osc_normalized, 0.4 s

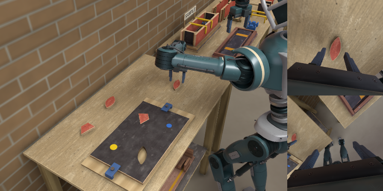R 408 -83 1142, 0 0 -100, 0 -100 0, 110. L 444 269 904, 0 0 -100, -72 -70 -1, 59. Base. Camera -597 1002 1790, 70 -35 -62, -47 -88 -3

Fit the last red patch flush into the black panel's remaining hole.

[0.000, 0.000, 0.000, 0.000, 0.000, 0.000, -1.00, 0.002, -0.002, -0.137, 0.000, 0.000, 0.000, -0.07, 0.000, 0.000, 0.000]
